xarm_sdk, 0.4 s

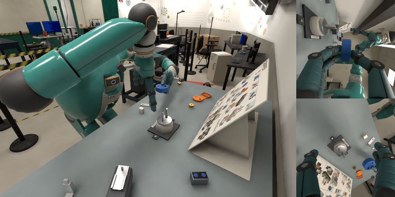R 440 -194 193, -10 19 -98, -72 67 20, 126, tips 0 -75 146, 12 74 147, -12 74 147. L 436 -4 136, 10 -100 0, 0 0 100, 14, tips 0 16 144, 12 -15 146, -12 -15 146. Base. Camera 651 -602 433, -38 78 -50, 90 43 -2
right.set_servo_cartesian([439.9, -194.0, 192.7, 168.3, 4.3, -133.7])
right.set_gripper_position(850)
right.move_thumb(0.0, -74.9, 145.6)
right.move_index(11.5, 73.6, 146.7)
right.move_middle(-11.5, 73.6, 146.7)
left.set_servo_cartesian([436.0, -4.0, 135.7, 89.9, 0.1, 5.6])
left.set_gripper_position(94)
left.move_thumb(0.0, 16.2, 144.3)
left.move_index(11.5, -14.6, 145.9)
left.move_middle(-11.5, -15.0, 146.0)
base.move(0.0, 0.0, 0.0)

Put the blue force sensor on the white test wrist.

right.set_servo_cartesian([432.2, -136.3, 200.1, 175.9, 1.9, -121.8])
left.set_servo_cartesian([436.1, -3.9, 136.0, 89.9, 0.1, 5.6])
left.set_gripper_position(3)
left.move_thumb(0.0, -6.2, 133.2)
left.move_index(11.5, 3.7, 138.3)
left.move_middle(-11.5, 3.4, 138.1)
